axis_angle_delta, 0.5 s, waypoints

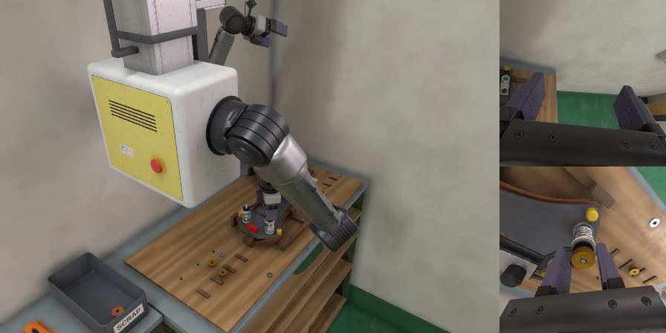R 361 -47 152, 0 0 -100, -67 -75 0, 36. L 624 128 691, 82 -42 -39, -20 -85 49, 94. Base. Camera -518 -653 972, 68 53 -51, 61 -79 -1

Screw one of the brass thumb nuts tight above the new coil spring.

right position: 0.0 0.0 0.0; rotation: 0.00 0.00 1.00 64.4
left position: 0.0 0.0 0.0
